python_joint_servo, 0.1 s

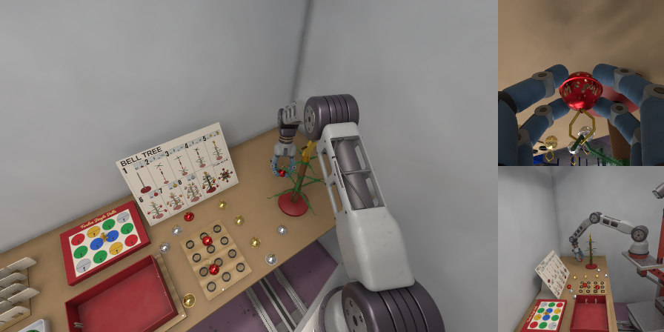R joints 39 67 69 5 65 101, 700 -368 75, -23 29 -93, -80 -61 1, 21, tips 19 -19 146, 18 19 146, -18 19 146, -18 -19 146. Torso joints 521. Base. Camera 360 223 939, 43 -46 -78, -73 -68 0
arm.servo_j([0.684, 1.169, 1.200, 0.087, 1.142, 1.757])
arm.gripper.move(0.021)
arm.move_thumb(0.019, -0.019, 0.146)
arm.move_index(0.018, 0.019, 0.146)
arm.move_middle(-0.018, 0.019, 0.146)
arm.move_ring(-0.018, -0.019, 0.146)
torso.move(0.521)
base.move(0.000, 0.000, 0.000)

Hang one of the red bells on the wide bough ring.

arm.servo_j([0.684, 1.169, 1.199, 0.087, 1.143, 1.758])
arm.gripper.move(0.024)
arm.move_thumb(0.019, -0.021, 0.146)
arm.move_index(0.018, 0.021, 0.146)
arm.move_middle(-0.018, 0.021, 0.146)
arm.move_ring(-0.018, -0.021, 0.146)
